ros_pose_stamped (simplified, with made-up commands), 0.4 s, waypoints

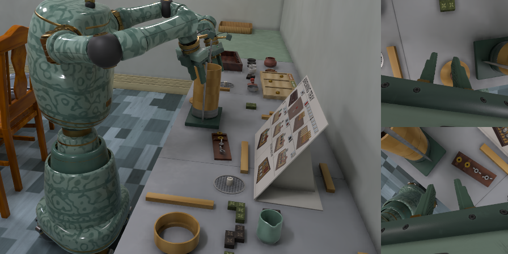R 553 -151 240, 22 31 -92, 79 -61 -2, 36. L 608 261 155, 36 -13 -92, -35 -94 -1, 28. Base. Camera 674 -1311 618, -11 89 -44, 99 14 4
right_pose: {position: {x: 0.5528, y: -0.1507, z: 0.2404}, orientation: {x: -0.881, y: -0.431, z: -0.172, w: 0.094}}
right_gripper: {position: 0.0364}
left_pose: {position: {x: 0.6081, y: 0.2609, z: 0.1551}, orientation: {x: 0.964, y: -0.177, z: 0.194, w: 0.031}}
left_gripper: {position: 0.0277}
base: {forward: 0.0000, left: 0.0000, turn_left: 0.000}

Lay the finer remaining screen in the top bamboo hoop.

right_pose: {position: {x: 0.6282, y: -0.2689, z: 0.1877}, orientation: {x: -0.940, y: -0.281, z: -0.185, w: 0.058}}
left_pose: {position: {x: 0.6083, y: 0.2609, z: 0.1550}, orientation: {x: 0.964, y: -0.177, z: 0.194, w: 0.031}}
